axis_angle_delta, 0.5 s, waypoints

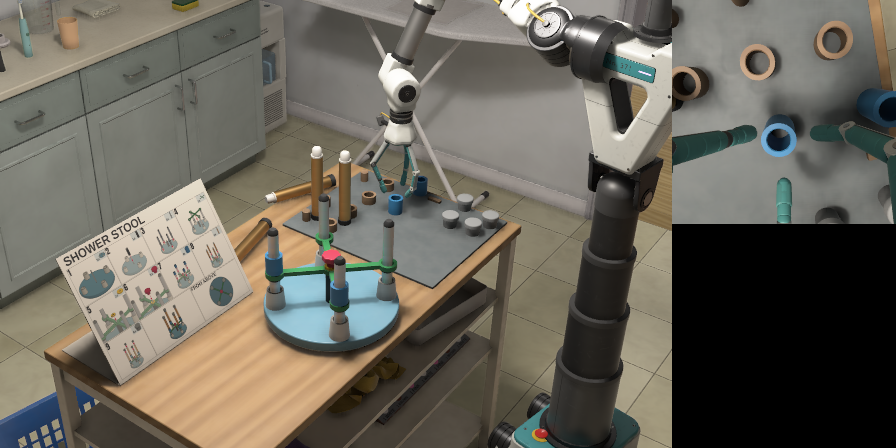R 80 -605 81, 0 1 -100, -82 57 0, 59, tips 0 -37 199, 31 18 200, -31 18 200. Base. Camera 1709 920 1383, -57 -62 -54, -74 68 0

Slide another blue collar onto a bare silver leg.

position: 0.5 -0.2 -3.8; rotation: -0.75 0.67 -0.03 0.1; gripper: 5.9; index: 0.0 0.0 0.0; middle: 0.0 0.0 0.0
base: 0.0 0.0 0.0
